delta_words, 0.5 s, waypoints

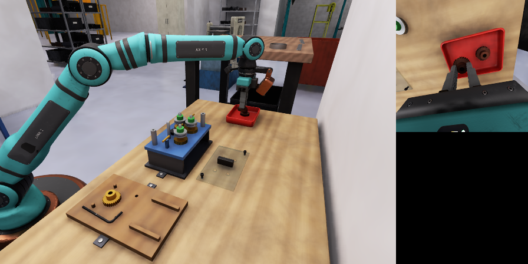R 192 331 823, 0 100 0, 42 0 91, 23. Camera 412, 0 49 87, 100 0 0

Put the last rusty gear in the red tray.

R down 48 close 5
